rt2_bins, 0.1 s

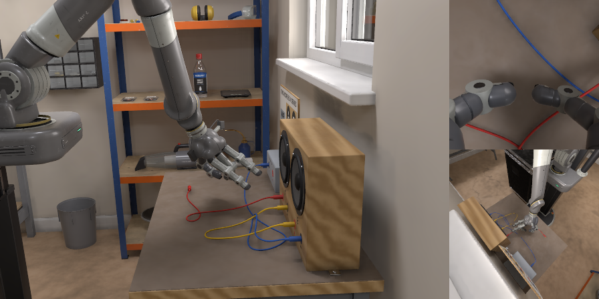R 565 179 86, 41 23 -88, 66 -75 11, 16, tips 0 -21 157, 30 124 157, 0 18 160, -30 125 156. Camera 500 -1142 537, 5 96 -26, 100 -6 -3

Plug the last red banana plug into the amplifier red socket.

0 121 134 128 129 126 143 229 128 128 128 128 128 128 128 128 128 128 128 128
